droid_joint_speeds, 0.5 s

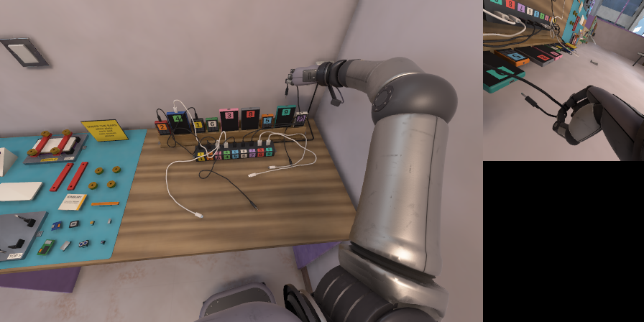R joints 126 31 -8 56 -112 53 2, 687 -356 1115, 88 -11 -47, 12 99 0, 0, tips 15 34 90, 17 41 91, 6 37 52, -8 36 46. Torso joints 820. Base. Head -15 53. Camera 123 -22 1485, 58 -15 -80, -26 -97 0

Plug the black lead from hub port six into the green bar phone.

[0.03, -0.02, -0.01, 0.03, 0.01, -0.02, 0.00, 1.00, 0.000, 0.000, 0.000, 0.000, 0.000, 0.000, 0.000, 0.000, 0.000, 0.000, 0.000, 0.000, 0.000, 0.000, 0.000, 0.000, 0.00, 0.00]
